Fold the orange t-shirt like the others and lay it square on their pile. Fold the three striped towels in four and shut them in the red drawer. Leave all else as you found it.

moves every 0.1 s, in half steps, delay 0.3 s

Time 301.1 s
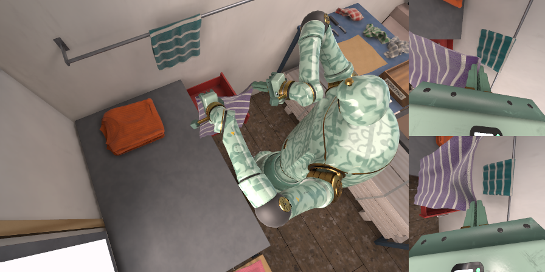C568 R546674377432553550457415531003e598639420 L493676364463553577477415548003e545646257

B523504531
B521504528
B519504526
B517503524
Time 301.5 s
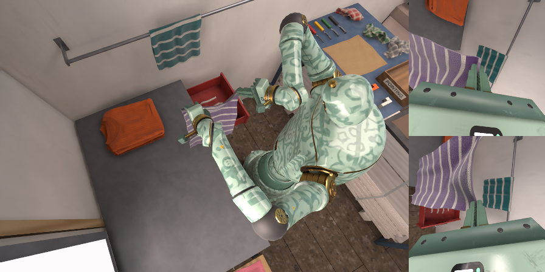C568 R531674369427553543454415527003e578639417 L480676351456553573472415545003e542646249

B515502520
B513502517
B510502513
B507501510
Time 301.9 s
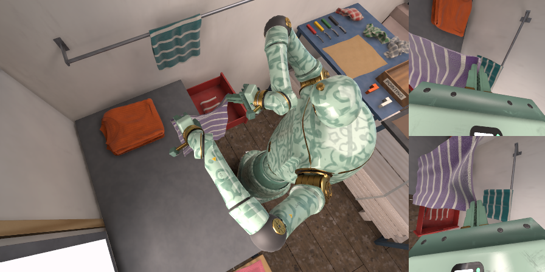C568 R520674362424553537452415523003e565639414 L471676339450553569469415543003e541646244

B505501506
hold
hold
hold
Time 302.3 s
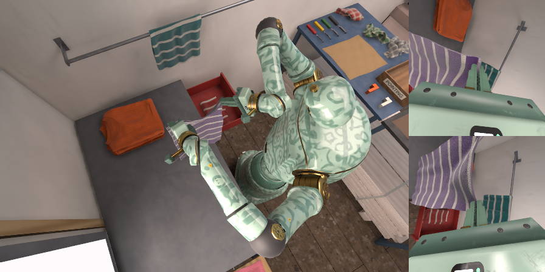C568 R516674360423553535452415522003e559639412 L468676336449553568468415542003e540646241

hold
hold
hold
hold
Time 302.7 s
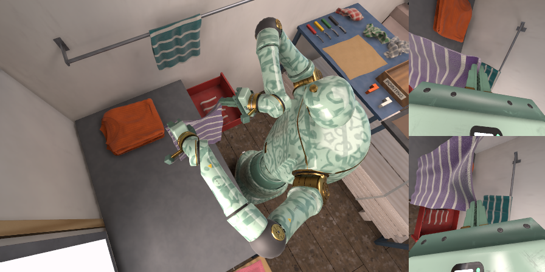C568 R517674360423553535452415522003e559639412 L468676336448553568468415542003e540646241

hold
hold
hold
hold
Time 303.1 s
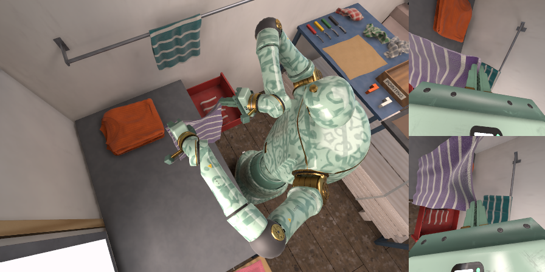C568 R516674360423553535452415522003e559639412 L468676336448553568468415542003e540646241

hold
hold
hold
hold
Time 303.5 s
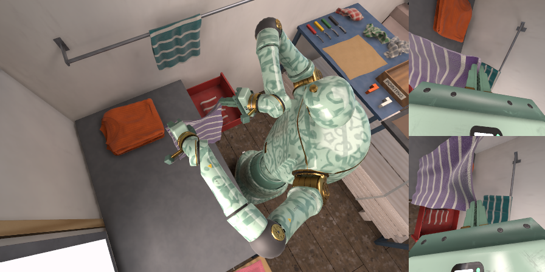C568 R516674360423553535452415522003e559639412 L468676336449553568468415542003e540646241

hold
hold
hold
hold
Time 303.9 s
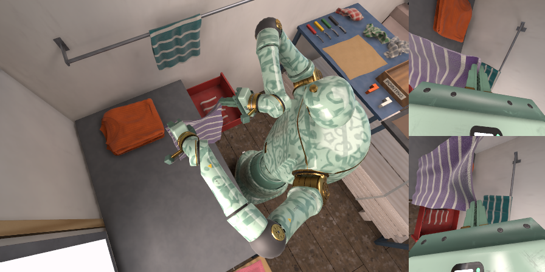C568 R516674360423553535452415522003e559639412 L468676336449553568468415542003e540646241

hold
hold
hold
hold
R511520502499498496500 L508514501495498497500
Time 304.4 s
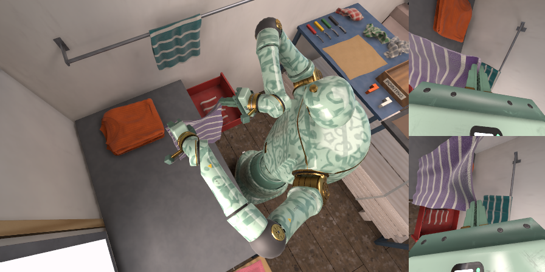C568 R516674360423553535452415522003e559639412 L468676336448553568468415542003e540646241

R519542503496498490500 L516532499491498493500
R517548495493502485500 L519538493488500490500
R515544483491506483500 L517538481486500488500
R519540468491508481500e487508468 L519540466484502487500
R522538460491510481500e485508460 L522538460484502487500
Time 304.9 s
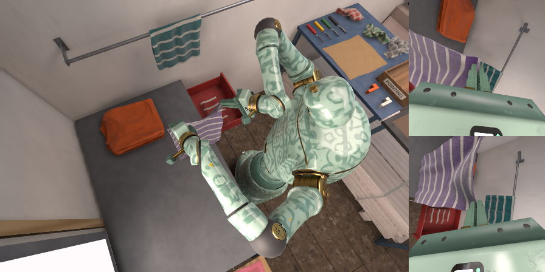C568 R519680360425557534448418523003e558640412 L470680336450557565465418545003e540646242

R524538460491510481500 L524538462484502487500
R522538464489510482500 L522538464482504487500
R520538464487510482500 L520540464482504487500e498516486
R518538465489510482500 L518538465482504487500
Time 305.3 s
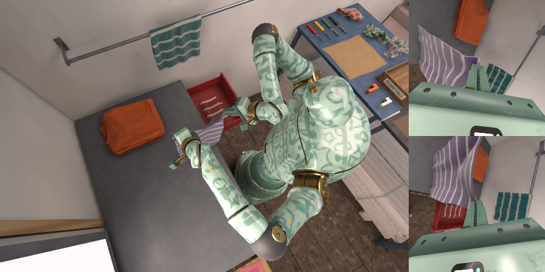C568 R522689353436569534440427532003e555641404 L474689329456568558459427554003e541647239

R518538463489512482500 L518538463482504487500
R520536464487512482500 L518536463482504487500e496514490
R520536464487510482500 L518536463482504487500e494520489
R518536465487510482500 L516536463482504489500
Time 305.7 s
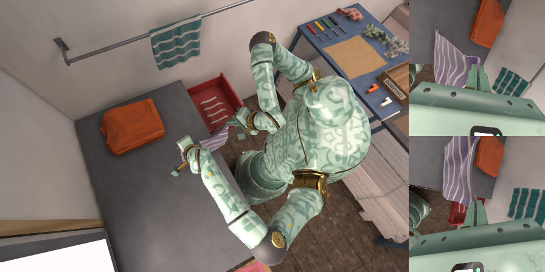C568 R526697345448579533433439543003e552644397 L478697321464579549454439565003e541650236

R518538463487512482500 L516538461484504487500
R518534465489510484500e482532479 L516534465484504487500
R513520478492506491500 L511520478e496508499
R505506493497502496500 L503506493496500499500e498506498
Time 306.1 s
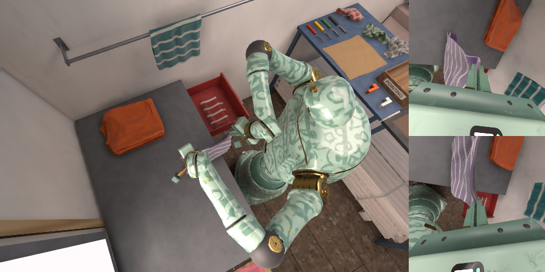C568 R530705337462588529430453554003e549649392 L481706313473588539451452573003e540653234

L502500500498500500500e498504500
hold
hold
hold
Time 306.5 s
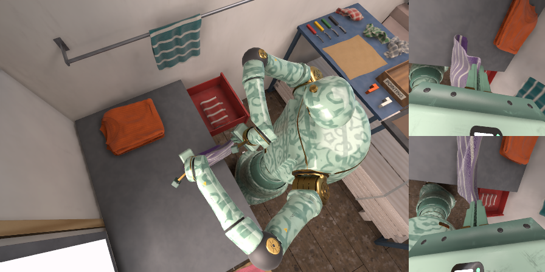C568 R532709333469591527430459558003e547652390 L483709309478591534450459576003e540654233

hold
hold
hold
hold
